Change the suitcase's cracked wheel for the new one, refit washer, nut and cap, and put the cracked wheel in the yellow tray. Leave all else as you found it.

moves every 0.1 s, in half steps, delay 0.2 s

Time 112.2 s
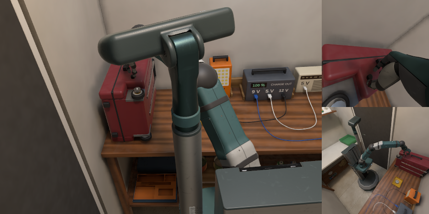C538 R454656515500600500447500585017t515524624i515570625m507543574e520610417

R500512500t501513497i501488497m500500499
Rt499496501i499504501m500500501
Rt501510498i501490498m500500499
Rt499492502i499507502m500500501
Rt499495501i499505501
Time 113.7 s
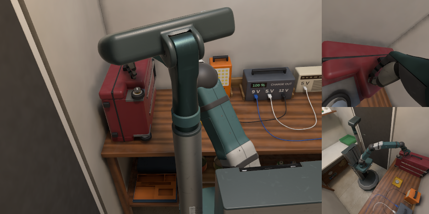C538 R454658515500600500447500585005t515532625i515561626m507543574e520610417

Rm500500497
Rt501511497m500500497
Rt501509498i501492497m500500497
Rt501505499i501495499m500500497
R500494500m500500497
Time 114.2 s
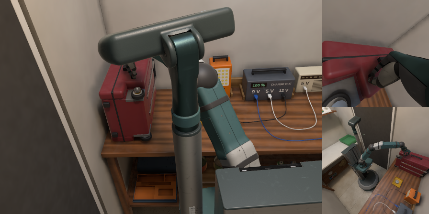C538 R454659515500600500447500585004t515533624i516560626m507544570e520610417

R500486500
R501482497
R502480492
R506482480
R510486463500498500500
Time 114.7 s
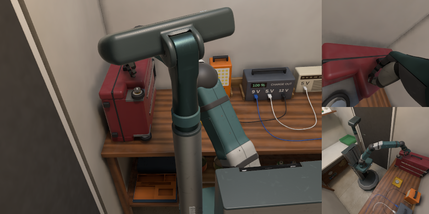C538 R454656515500600500447500585005t515533624i516560626m507544567e520610417

R516490446500496500500
R518494435500496500500
R519498432500496500500
R517500437499496498500t501507498i501493497
R513504452t501508498i501492497m500501499
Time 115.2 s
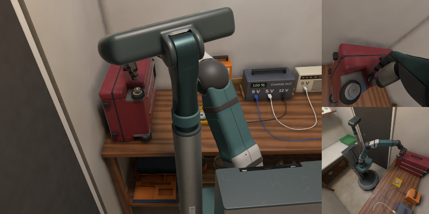C538 R458653502500600501445499583005t515533624i516560626m507544567e525602407

R508508467497498499500t501509497i501491497m500501498
R504506481m500500497
R502502492t500508498i501493498m500500497
R501500497t500505499i501495499m500500499
Rm500500501
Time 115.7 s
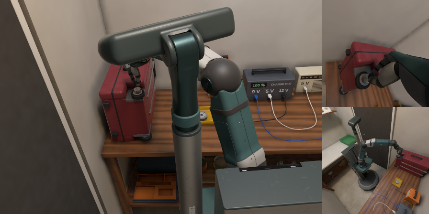C538 R461654492500600500443500582004t516533624i516560626m507544565e531597398

Rm500500502
R500500500m500500502
hold
R500506500503498501500
R503512501504498500500
R503514501503498501500
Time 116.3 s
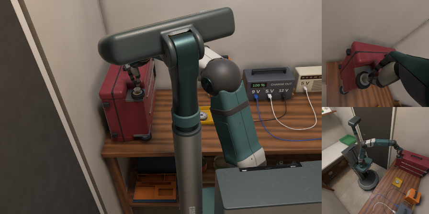C538 R460654492500600500443500582005t515533624i516561626m507544566e531597398

R502510499
R502510499
R500508500
hold
R500502500
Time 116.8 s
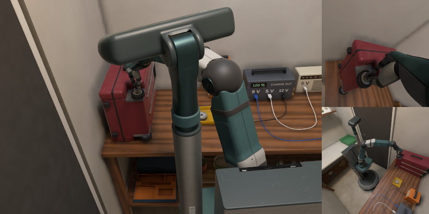C538 R461657492500600502442498581005t515533624i516561626m507544566e531597397

hold
hold
Rt501508498i501492497m499500501
Rt501514496i502485495
R500506500t503523492i504477491m499500500
R500512500t503526489i505474488m500500498
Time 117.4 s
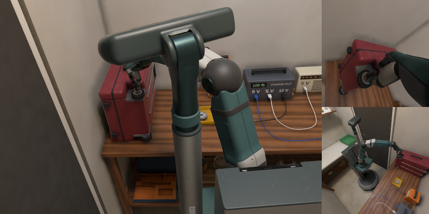C538 R461658492500600502442498581005t515533624i516560626m507544566e531597397

R500514500t504529487i503471486
R500516500t507531485i500469483m501501497
Rt510533485i505468483
R503510501
R504504502t511532485
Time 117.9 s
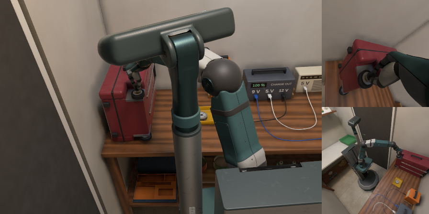C538 R460659491500600502442498581002t511535623i517559625m506545564e531597397

R504498502
R504496502500500500500
R504494502t511534484i506469484
hold
hold
